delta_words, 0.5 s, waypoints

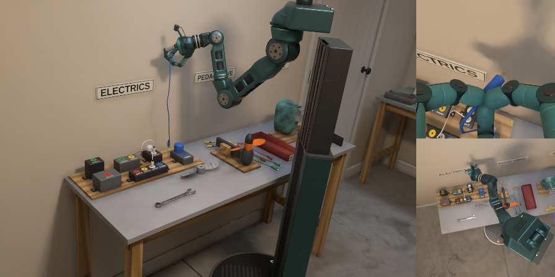R -139 473 1908, -67 64 37, 70 38 60, 1, tips 0 -10 137, 6 3 134, -9 5 138. Base. Camera 1773, 4 41 91, 100 -9 0

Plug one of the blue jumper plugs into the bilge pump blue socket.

R up 3 tipaway 0 close 1t500505496i498499499m506496496 B500500500
